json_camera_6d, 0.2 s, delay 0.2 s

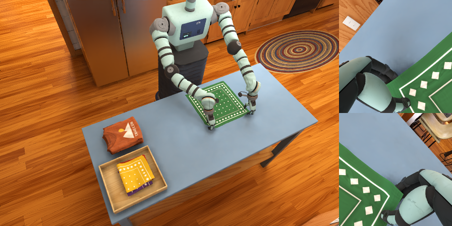R 257 75 1462, -9 40 91, 33 87 -36, 25, tips 13 20 104, 18 58 105, 3 58 105. L 523 -18 1534, -17 32 93, -47 -86 21, 26, tips 12 -20 104, 18 -59 105, 3 -58 105. Base. Camera 2098, 3 -57 -82
{"right": {"position": [0.257, 0.075, 1.462], "rotation": [0.940, -0.268, 0.212, 0.330, 0.875, -0.355], "gripper": 0.025, "thumb": [0.013, 0.020, 0.104], "index": [0.018, 0.058, 0.105], "middle": [0.003, 0.058, 0.105]}, "left": {"position": [0.523, -0.018, 1.534], "rotation": [-0.867, 0.400, -0.297, -0.469, -0.857, 0.213], "gripper": 0.026, "thumb": [0.012, -0.020, 0.104], "index": [0.018, -0.059, 0.105], "middle": [0.003, -0.058, 0.105]}, "base": [0.000, 0.000, 0.000]}

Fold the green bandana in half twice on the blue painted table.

{"right": {"position": [0.253, 0.083, 1.457], "rotation": [0.939, -0.269, 0.212, 0.334, 0.860, -0.387], "gripper": 0.030, "thumb": [0.013, 0.018, 0.104], "index": [0.018, 0.060, 0.105], "middle": [0.003, 0.060, 0.105]}, "left": {"position": [0.533, -0.014, 1.533], "rotation": [-0.867, 0.401, -0.294, -0.475, -0.844, 0.249], "gripper": 0.030, "thumb": [0.013, -0.018, 0.104], "index": [0.018, -0.061, 0.105], "middle": [0.003, -0.060, 0.105]}, "base": [0.000, 0.000, 0.000]}
